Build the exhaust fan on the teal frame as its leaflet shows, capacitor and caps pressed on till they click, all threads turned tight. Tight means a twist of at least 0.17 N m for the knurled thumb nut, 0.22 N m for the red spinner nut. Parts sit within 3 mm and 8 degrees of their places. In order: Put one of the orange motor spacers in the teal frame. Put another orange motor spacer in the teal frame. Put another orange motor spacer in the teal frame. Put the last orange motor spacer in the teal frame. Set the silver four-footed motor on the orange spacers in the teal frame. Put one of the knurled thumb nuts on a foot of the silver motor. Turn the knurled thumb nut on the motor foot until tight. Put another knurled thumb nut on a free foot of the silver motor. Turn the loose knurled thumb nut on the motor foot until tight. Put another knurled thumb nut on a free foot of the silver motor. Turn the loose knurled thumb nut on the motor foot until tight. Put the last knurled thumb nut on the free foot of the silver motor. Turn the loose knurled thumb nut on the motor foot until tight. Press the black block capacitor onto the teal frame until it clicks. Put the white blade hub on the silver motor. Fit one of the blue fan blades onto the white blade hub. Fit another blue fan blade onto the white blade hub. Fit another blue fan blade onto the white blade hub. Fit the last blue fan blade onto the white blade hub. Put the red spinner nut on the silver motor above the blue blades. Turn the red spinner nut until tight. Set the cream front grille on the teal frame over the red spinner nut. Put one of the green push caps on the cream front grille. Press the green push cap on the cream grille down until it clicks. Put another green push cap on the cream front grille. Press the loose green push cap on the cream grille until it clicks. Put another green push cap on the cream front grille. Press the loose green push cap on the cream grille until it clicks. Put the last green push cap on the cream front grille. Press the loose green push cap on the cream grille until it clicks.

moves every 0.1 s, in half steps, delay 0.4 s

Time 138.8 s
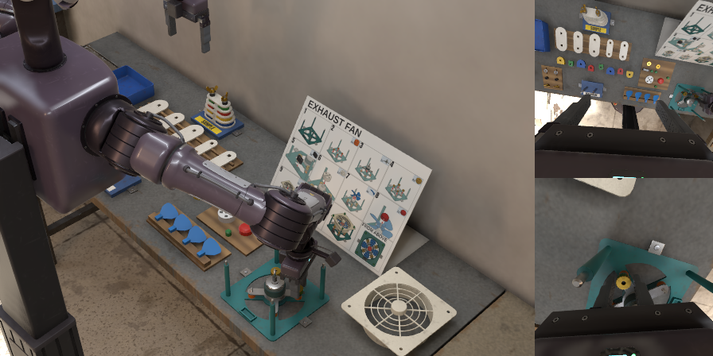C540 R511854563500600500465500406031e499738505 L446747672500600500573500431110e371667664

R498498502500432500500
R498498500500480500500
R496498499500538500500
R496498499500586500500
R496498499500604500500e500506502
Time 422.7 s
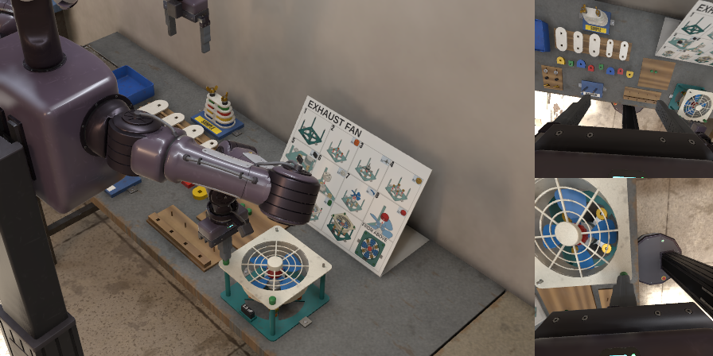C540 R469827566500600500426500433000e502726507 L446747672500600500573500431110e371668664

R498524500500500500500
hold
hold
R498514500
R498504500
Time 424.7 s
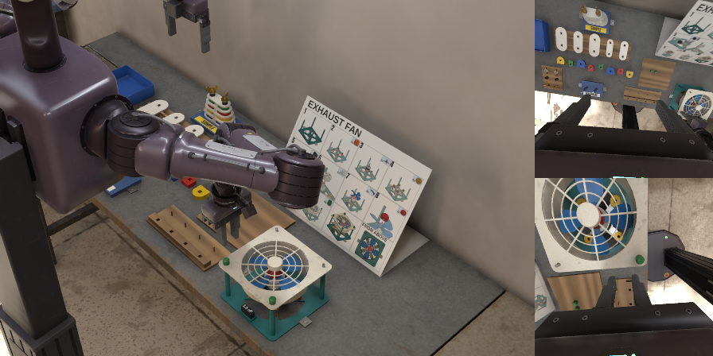C540 R471823579500600500426500433026e506726518 L446747672500600500573500431110e371668664

R517500615e481502598
R517510613
R516526608
R512560585
R510588561
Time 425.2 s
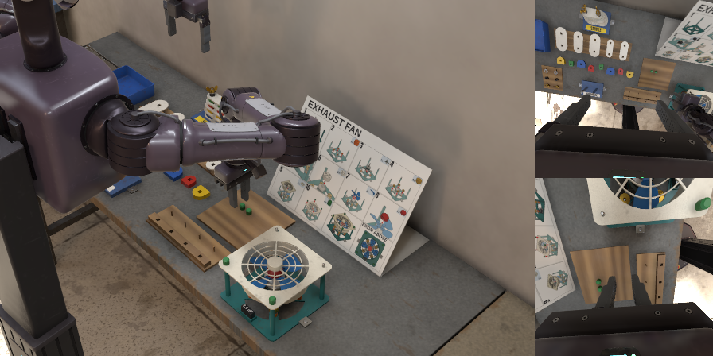C540 R477823612500600500426500433026e506726547 L446747672500600500573500431110e371668663

R507596532
R504584513
R502564500
R501544496
R501522496
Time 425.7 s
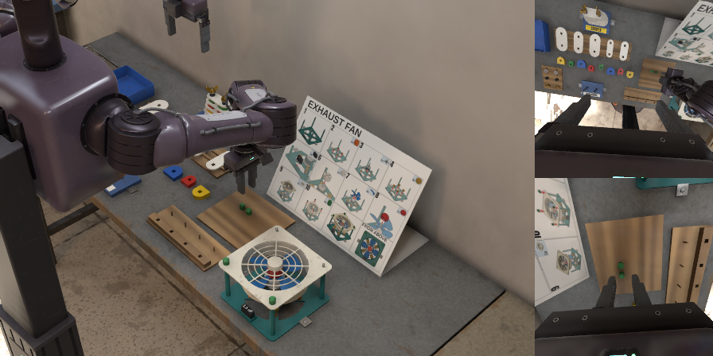C540 R480838636499600499426499433026e496734570 L446747673500600500573500431110e371667664

hold
hold
R498498498
hold
hold
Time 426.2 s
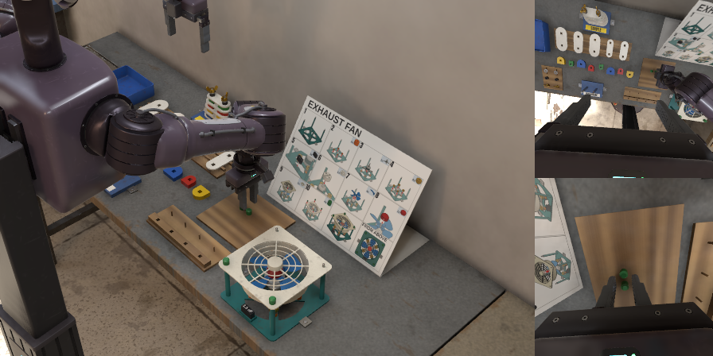C540 R481851637500600500426500433026e491742574 L446747672500600500573500431110e370667664

R499498496
R501498494
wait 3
R498514500
R498528500e483512515
R496528497
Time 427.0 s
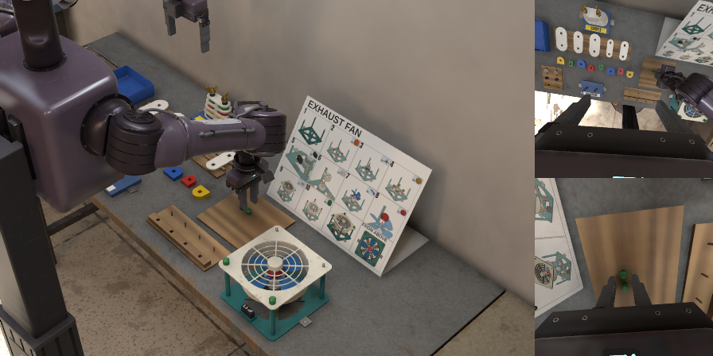C540 R481851637500600500426500433026e491742574 L446747672500600500573500431110e371667664

R496520497
R498514498
R498508498
hold
hold
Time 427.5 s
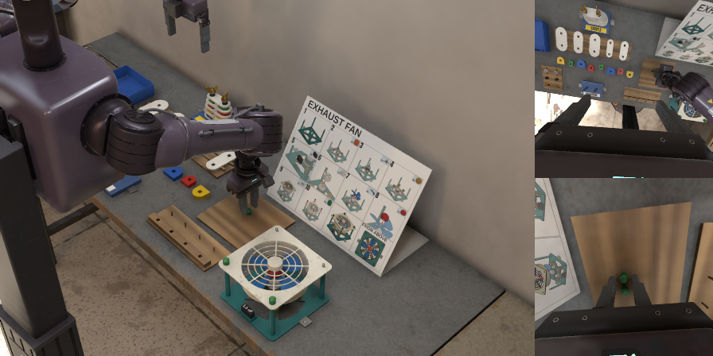C540 R481855637500600500426500433026e489744576 L446747672500600500573500431110e371667664

R498498498500500500474
hold
hold
hold
hold
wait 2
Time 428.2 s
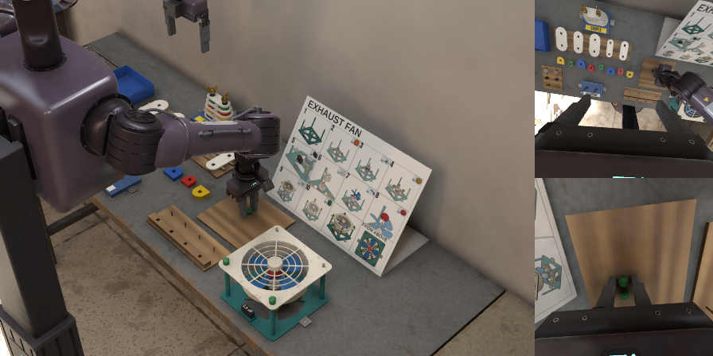C540 R481858637500600500426500433026e488745576 L446747672500600500573500431110e371667664

hold
R500482498
R500464498
R501440496
R501422492
R507402483
